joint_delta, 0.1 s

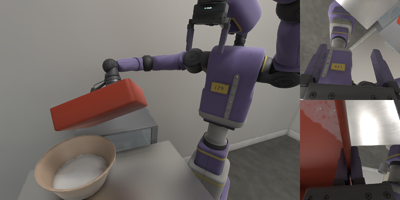R joints 37 80 -30 83 112 -77 57, 357 -344 224, 27 50 -82, -81 -35 -48, 3. L joints 145 -5 -112 54 146 -103 55, 324 -53 471, 0 0 -100, 0 -100 0, 68. Torso joints 418. Camera 724 60 486, -76 -52 -39, -57 82 4

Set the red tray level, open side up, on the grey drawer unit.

R433598483501544519407497 L500500500500499500500500
